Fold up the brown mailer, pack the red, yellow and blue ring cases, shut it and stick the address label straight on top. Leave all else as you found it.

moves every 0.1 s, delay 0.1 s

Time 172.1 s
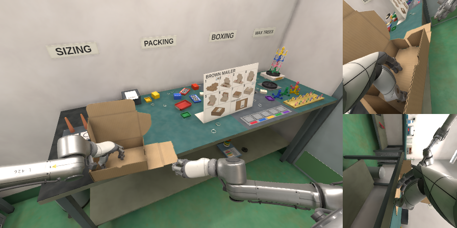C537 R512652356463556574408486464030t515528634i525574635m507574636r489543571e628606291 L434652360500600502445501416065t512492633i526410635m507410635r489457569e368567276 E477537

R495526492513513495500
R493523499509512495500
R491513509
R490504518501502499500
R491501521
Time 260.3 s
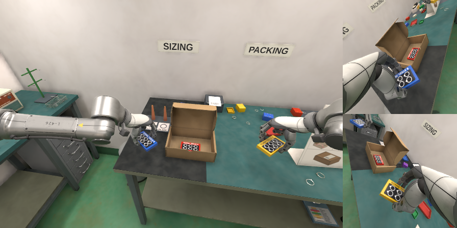C537 R593612352499600501451499587051t513516634i526583636m507583635r489547560e653554253 L473621366502600502428503431051t513484634i526417635m507417635r489453560e373556312 E509537

R447510513501507501500t496516497 Lt498485498
R448510513501507501500t496516497 Lt498485498
R448510512501507500500t496516497 Lt498485498
R448510512501507500500t496516498 Lt498485498
R448510513501508500500t496516498 Lt498485498
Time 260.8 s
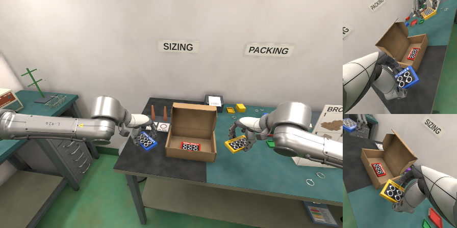C537 R565618359499600502463498593051t513516634i526583636m507583635r489547560e643571273 L473621366502600502428502431051t513484634i526417635m507417635r489453560e373556312 E509537

R448512513502509500500t496516498i499493499e463527541 Lt498485498
R449512514503511500500t496516497 Lt498485498
R449513514504512501500t496516497 Lt498485498
R451512515505513501500t496516497 Lt498485498
R455513517504514501500t496516498 Lt498485498
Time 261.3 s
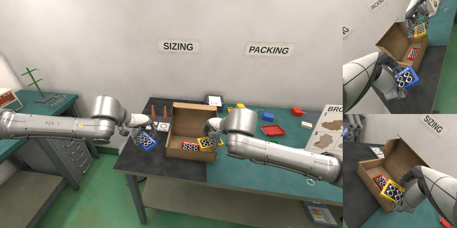C537 R539624367499600506481494598051t513516634i526583636m507583635r489547560e624586293 L473620366502600502428503431051t513484634i526417635m507417635r489453560e373556312 E509537

R463513521502515500500t496516498 Lt498485498
R475514526498516500500t496516498 Lt498485498
R486516528496517500500t496516497e460505520 Lt498485498
R494523524496514500500t496516497e470506512 Lt498485498
R498531516497510500500t496516497e478510505 Lt498485498
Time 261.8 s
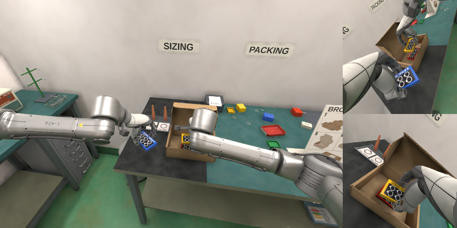C537 R524632380500600504509496600051t513516634i526583636m507583635r489547560e600595306 L473621366502600502428503431051t513484634i526417635m507417635r489453560e373556312 E509537

R501533508t496516498 Lt498485498
R503530503t496516498 Lt498485498
R503523501t496516498 Lt498485498
R502515500t496516497 Lt498485498
Rt496516497 Lt498485498i499507499
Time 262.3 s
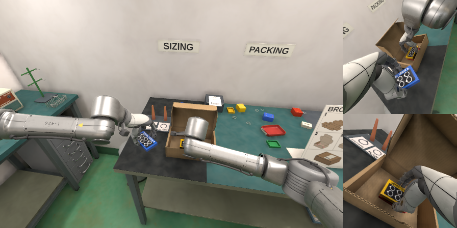C537 R524647384501600502515498599051t513516634i526583636m507583635r489547560e593600306 L473620366502600502428503431051t513484634i526417635m507417635r489453560e373556312 E509537

R501501498t496516497 Lt498485498
Rt496516498 Lt498485498
Rt496516498 Lt498485498
Rt496516498 Lt498485498
Rt496516497 Lt498485498
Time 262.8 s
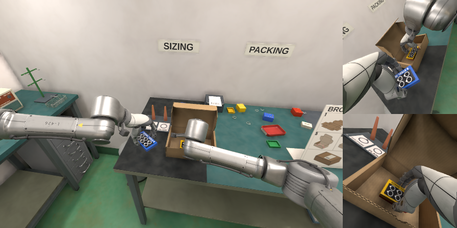C537 R524648384501600502515498599051t513516634i526583636m507583635r489547560e593602305 L473620366502600502428503431051t513484634i525417635m507417635r489453560e373556312 E509537

R502499499t496516497 Lt498485498
Rt496516497 Lt498485498
Rt496516498 Lt498485498
Rt496516498 Lt498485498
Rt496516498 Lt498485498
Rt497514498i499494499m500493498 Lt498485498
Rt498506499i500497499m500497499 Lt498485498
Rt500499500i500501500m500501500 Lt498485498
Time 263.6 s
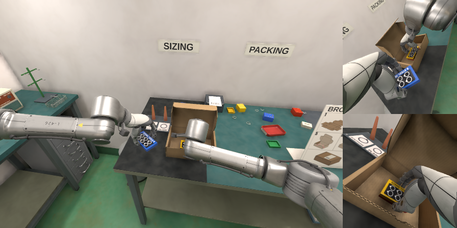C537 R524648384501600502515498599051t513516634i526583636m508583635r489547560e593602305 L473620366502600502428503431051t513484634i525417635m507417635r489453560e373556312 E509537

Lt498485498
Ri500501500m500501500 Lt498485498
Rt500499500i500501500m500501500 Lt498485498
Rt500499500i500502500m500502500 Lt498485498
Rt499495500i500506500m500506500r500499502 Lt498485498
Rt499493500i500509500m500508500r500498505 Lt498485498
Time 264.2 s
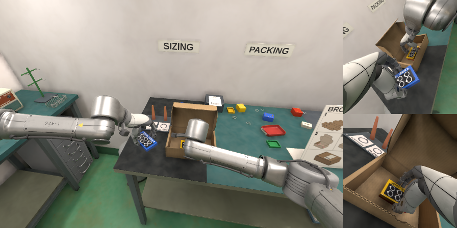C537 R524648384501600502515498599056t512513634i526586636m508586635r489547560e593602305 L473620366502600502428503431051t513484634i525417635m507417635r489453560e373556312 E509537

Rt499491500i500510500m499510500r500497507 Lt498485498
Rt499495500r500498507 Lt498485498
Rr500499506 Lt498485498
Lt498485498
Lt498485498
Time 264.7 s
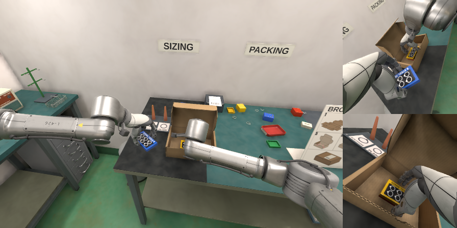C537 R524648384501600502515498599076t511505634i526596636m507596635r489543570e593602305 L473620366502600502428503431051t513484634i525417635m507417635r489453560e373556312 E509537

Rr500500501 Lt498485498
Lt498485498
Lt498485498
R501493499 Lt498485498
R501484499 Lt498485498
R501471497 Lt498485498
R501461493500499500500e507482507 Lt498485498
R503461486502494500500e516482503 Lt498485498
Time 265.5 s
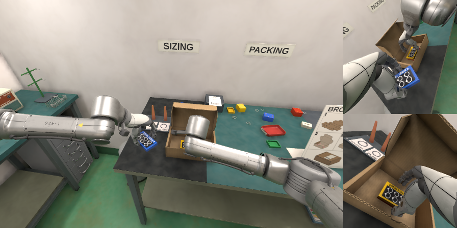C537 R524642383501600502515498599076t511505634i526596636m507597635r489543571e594599306 L473620366502600502428503431051t513484634i525417635m507417635r489453560e373556312 E509537

R506469479504489500500e525488494 Lt498485498
R510479473505485500500e532493487 Lt498485498
R512486470505484500500 Lt498485498
R510493476503488500500 Lt498485498
Lt498485498
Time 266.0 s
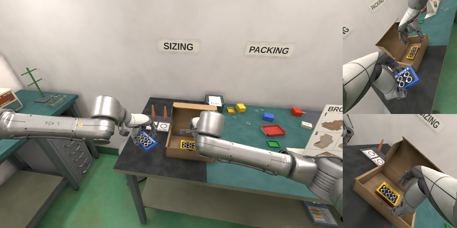C537 R527628373500600509496491599076t511505634i526596636m507597635r489543571e607593302 L473620366502600502428503431051t513484634i525417635m507417635r489453560e373556312 E509537

Lt498485498
Lt498485498
Lt498485498
R501499498 Lt498485498
Lt498485498
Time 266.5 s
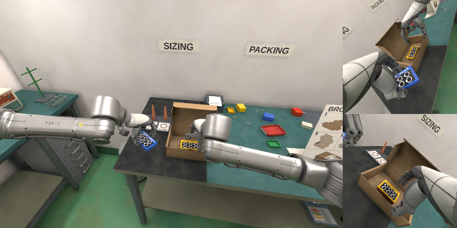C537 R528627371499599510491490599076t511505634i526596636m507597635r489543571e610593300 L473620366502600502428503431051t513484634i525417635m507417635r489453560e373556312 E509537

R502499498 Lt498485498
Lt498485498
Lt498485498
Lt498485498
Lt498485498
R507498497501500500500 L507500500500498500500t498485498
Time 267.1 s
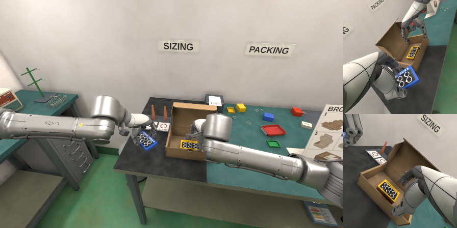C537 R528627370499599510491490599076t511505634i526596636m507597635r489543571e611593300 L473620366502600502428503431051t513484634i525417635m507417635r489453560e373556312 E509537

R527495491502498500500 L526503502501493499500t498485498
R546493485503497501500 L545506505502489499500t498485498
R556492483504497501500e548488461 L555507506503486499500t498485498
R557493483504497501500 L556507506503486499500t498485498
R555492484503497500500 L554508506503486498500t498485498
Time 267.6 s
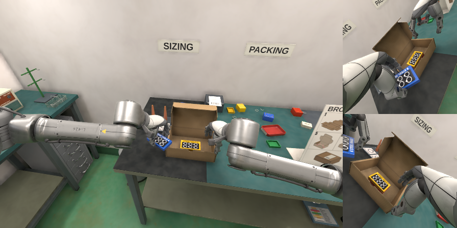C537 R547625365498599515487485598076t511505634i526596636m507597635r489543571e625591289 L490623368503600504440505420051t513484634i525417635m507417635r489453560e385566322 E509537

R554492483503497500500 L552508506503486498500t498485498e557530525
R554491483503497500500 L552508506503485498500t498485498e560525522
R548493485503497501500 L550508508502485499500t498485498e560519519
R528496491 L540509516500484500500t498485498
R508498497 L528512523497483501500t498485498
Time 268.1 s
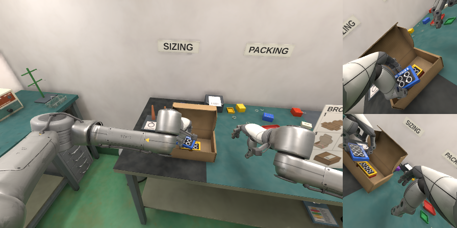C537 R573621358496598520482479596076t511505634i526596636m507597635r489543571e644580265 L517628373503600508463509408051t513484634i525417635m507417635r489453560e413580334 E509537

L518518526496483501500t498485498
R497499500 L512525522496485501500t498485498
L506528513t498485498
L502527505500497500500t498485498e510513496
L499522501t498485498e504509497
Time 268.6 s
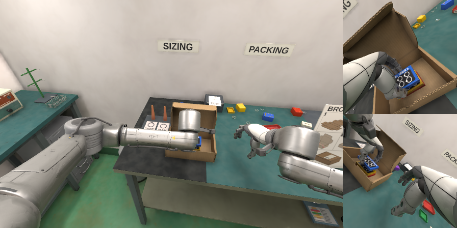C537 R573621357496598520482479596076t511505634i526596636m507597635r489543571e646579262 L524640383500600502484502401051t513484634i525417635m507417635r489453560e432586336 E509537

L499514500t498485498e503507498
L498507499t498485498
Lt498485498
Lt498484498m500507499
Lt498484498
Lt498485498
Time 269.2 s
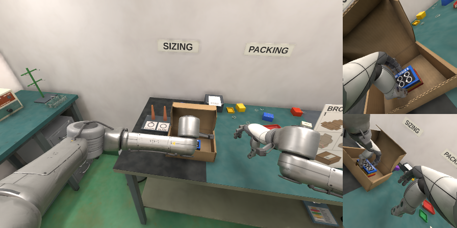C537 R573621358496598520482479596076t511505634i526596636m507597635r489543571e646579263 L524645384501600503485503401051t513484634i525417635m507417636r489453560e433589335 E509537

Lt498485498
R498499500 L499500499t498485498
R497499500 L499500500t498485498
R497499500 Lt498485498
Lt498485498
Lt498485498
Lt498485498
Lt498491499i499504499m500504499
Lt500498500i500501500m500501500
Lt500501500i500499500m500499500
hold
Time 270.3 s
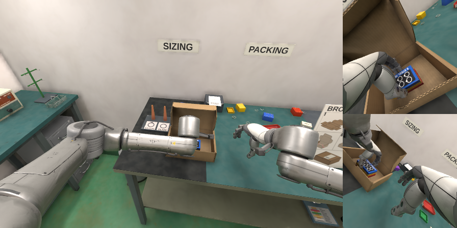C537 R573621358496598520482479596076t511505634i526596636m507597635r489543571e645579263 L524645384500600503485503401054t513486634i526416635m508416636r489453560e433589335 E509537

Lt500501500i500499500m500499500
Li500499500m500499500
Lt499503500i500496500m500496500
Lt499507500i500492500m500492500r500502504
Lt499509500i500489500m499489500r500501505
Lt499506500r500501506
Li500495500r500501506
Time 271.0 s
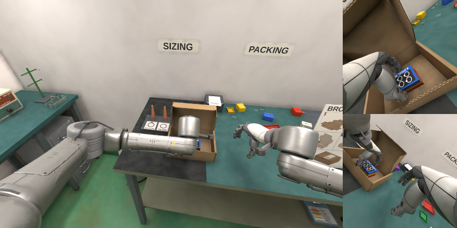C537 R573621358496598520482479596076t511505634i526596636m507597635r489543571e645579263 L524645384501600503485503401073t511495634i526405635m507405636r489454565e433589335 E509537

Lr500501505
Lr500502504
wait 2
Lr500500501
L499497499
L499490499
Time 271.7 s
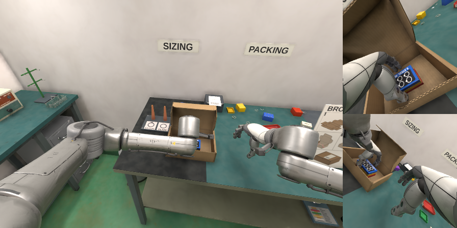C537 R573621358496598520482479596076t511505634i526596636m507597635r489543571e645579263 L524645384501600503485503401076t511495634i526403635m507404636r489457571e433589335 E509537

L498480498500501500500
L497470493501503500500
L494467488502505500500
L489471483503509499500
L484480479503513499500e470488498
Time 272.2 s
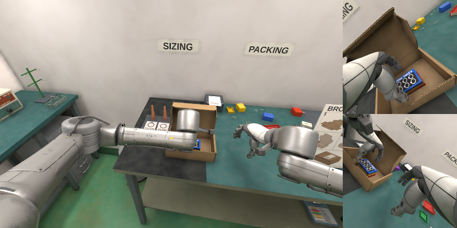C537 R573621358496598520482479596076t511505634i526596636m507597635r489543571e645579263 L523633381501600505479505402076t511495634i526403635m507404636r489456571e427584337 E509537

L481487477504515499500e465491495
L483491480503513499500e470494494
L490496488502507499500
hold
hold
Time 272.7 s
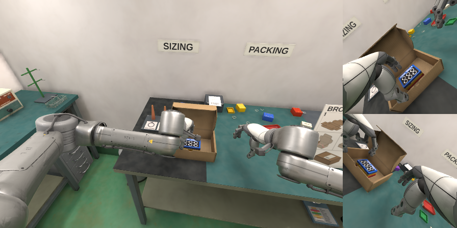C537 R573621358496598520482479596076t511505634i526596636m507597635r489543571e646579263 L517627373504599510461511408076t511495634i526403635m507404636r489456571e416581335 E509537

hold
hold
L498477495499499500500t500499500i500501500m500501500
L499455491499498500500t501496500i500505500m500505500
L500444489499498500500t501493500i500508500m500508500e505465510
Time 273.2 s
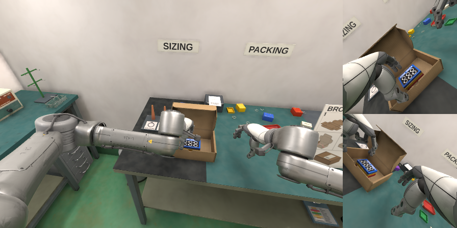C537 R573621358496598520482479596076t511505634i526596636m507597635r489543571e646580263 L517625372504599510462510408075t511495634i526403635m507404636r489456572e415580335 E509537

L500445489499497501500t502490500i500510500m500510500
L500444490499497501500t502489500i500511500m500511500
L500444490499498501500t502489500i500510500m500507500
L500445489498498500500t501492500i500505500m500506500
L500449492498497500500t500498500i500504500m500504500e509465505
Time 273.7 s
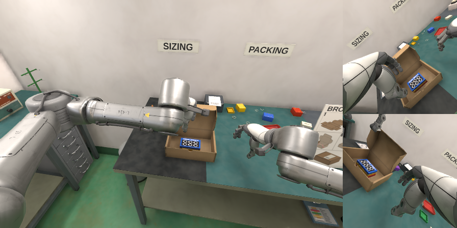C537 R573621358496598520482479596076t511505634i526596636m507597635r489543571e645580263 L517597367503600509466509406048t513482634i526418635m507417636r489456572e418563339 E509537

L505469511498495501500t500498500
L510490532498494501500t500494499i500505499m500504498r500500499
L512504543497493501500t500500501i500501500m500500499r500501500
L513506545497493501500t500500501i500499500r500501500
L513505544498493501500t500502500m500498501r500500501
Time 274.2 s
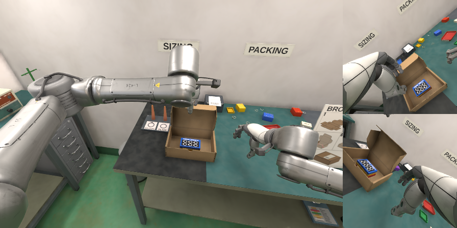C537 R573621358496598520482479596076t511505634i526596636m507597635r489543571e645580263 L521584376501600504474504403036t514475634i526423635m506423634r489457571e425553342 E509537

L512505543498493500500r500499500e529498504
L510507543499495500500e526499502
L507511541500497500500e523503501
L504519532
L502526520
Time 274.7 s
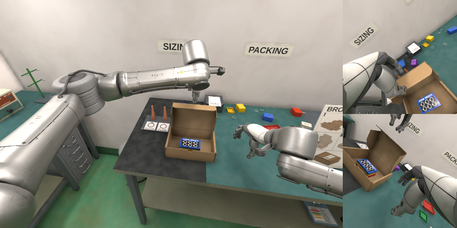C537 R573622358496598520482479596076t511505634i526596636m507597635r489543571e645580263 L527588399500600499484499401040t514477634i526421635m507421635r489456571e439553343 E509537

L500527508
L498524500
L498521496
L498521494
L498521493
